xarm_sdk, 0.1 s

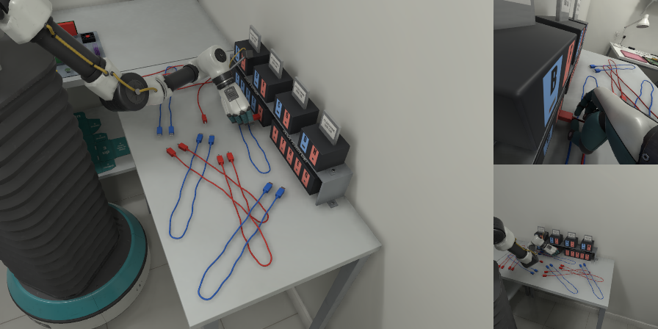R 366 -601 17, 20 -35 -92, -78 -62 7, 1, tips 17 34 106, 18 58 108, 7 44 68, -10 42 61, -21 39 55. Base. Camera -501 -871 825, 64 20 -75, 36 -93 6
arm.set_servo_cartesian([365.7, -600.8, 16.8, 175.7, -23.4, -50.1])
arm.set_gripper_position(12)
arm.move_thumb(17.2, 34.2, 106.3)
arm.move_index(18.4, 57.5, 107.5)
arm.move_middle(6.6, 43.6, 68.4)
arm.move_ring(-9.9, 41.5, 60.5)
arm.move_little(-21.3, 39.2, 54.8)
base.move(0.0, 0.0, 0.0)

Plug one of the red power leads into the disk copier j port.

arm.set_servo_cartesian([365.8, -601.0, 16.5, 175.8, -23.3, -50.2])
arm.set_gripper_position(80)
arm.move_thumb(17.2, 29.2, 106.3)
arm.move_index(17.9, 64.5, 108.0)
arm.move_middle(6.6, 43.1, 73.3)
arm.move_ring(-9.9, 40.0, 65.8)
arm.move_little(-20.8, 39.3, 59.1)
base.move(0.1, 0.0, 0.0)
